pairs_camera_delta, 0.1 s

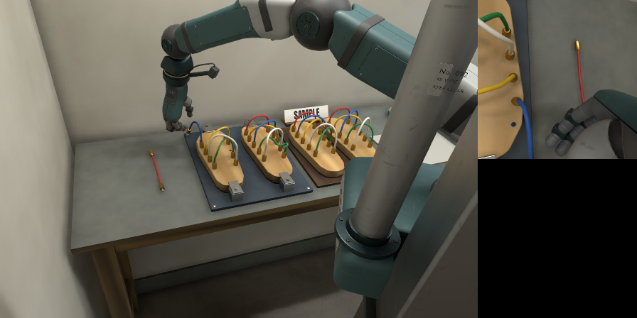R -147 -109 987, 16 26 95, -49 86 -15, 22, tips 15 28 124, 21 65 125, 4 66 125. Base. Camera 612, 6 -79 -61

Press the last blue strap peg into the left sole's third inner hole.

position x=-3 y=-2 z=+8 rotation rx=-0.5 ry=-5.3 rz=-8.0 grip=-1 thumb thumb_x=+0 thumb_y=-1 thumb_z=+0 index index_x=+0 index_y=+0 index_z=+0 middle middle_x=+0 middle_y=+0 middle_z=+0 | base forward=+0 left=+0 turn_left=+0.0
